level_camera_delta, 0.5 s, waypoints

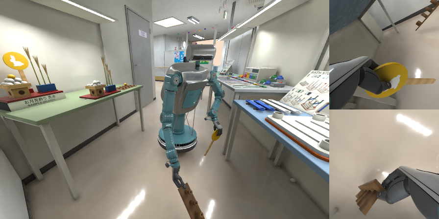R 113 768 541, 57 35 -74, -28 93 22, 7, tips 15 37 124, 19 59 124, 4 59 125. L 523 689 1038, -1 100 -6, -44 5 90, 3, tips 16 -37 124, 21 -55 125, 5 -55 126. Base. Camera 1036, -1 37 93, 100 1 0

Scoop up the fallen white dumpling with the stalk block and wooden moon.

R469508496496521500493t501530485i500485494m501489495 L500500500500500500497t503477491i499516494m500507497 B500500500
